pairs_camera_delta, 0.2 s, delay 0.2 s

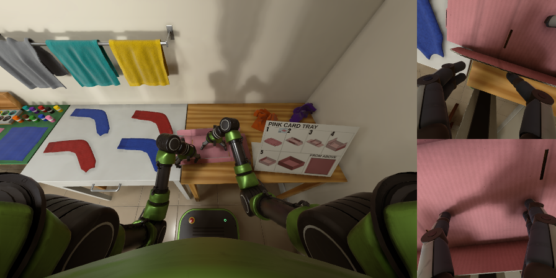R 33 54 860, 1 53 85, 100 -2 1, 126, tips 0 -75 146, 12 74 147, -12 74 147. L -114 129 757, -10 56 82, 96 -17 23, 73, tips 0 45 146, 12 -44 147, -12 -45 147. Base. Head 0 57. Camera 770, 0 -54 -84

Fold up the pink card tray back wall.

R: position x=+2 y=+6 z=+8 rotation rx=-0.4 ry=+1.4 rz=+0.1 grip=-10 thumb thumb_x=+0 thumb_y=+11 thumb_z=+5 index index_x=+0 index_y=-4 index_z=+2 middle middle_x=+0 middle_y=-5 middle_z=+1 | L: position x=-2 y=-16 z=+16 rotation rx=+0.0 ry=-0.1 rz=-0.1 grip=+1 thumb thumb_x=+0 thumb_y=+1 thumb_z=-1 index index_x=+0 index_y=+0 index_z=+0 middle middle_x=+0 middle_y=+0 middle_z=+0
